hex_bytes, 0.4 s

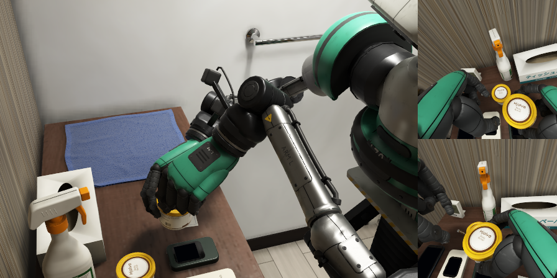R -58 537 565, 7 71 -70, -99 -4 -15, 53, tips 9 10 124, 23 77 126, 3 78 126, -10 43 56, -22 42 51. L -39 467 514, -15 96 22, 81 -1 59, 26, tips 15 -18 124, 15 -75 125, 6 -43 74, -10 -41 64, -22 -39 58. Camera 658, 1 56 83, 100 -1 0

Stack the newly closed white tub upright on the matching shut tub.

7FC8017FC8008008009B07ED8018058008008008008008008008008008008008008007FF80380780E7FBBB38008008008008008008008008007FE7FF80E800800800
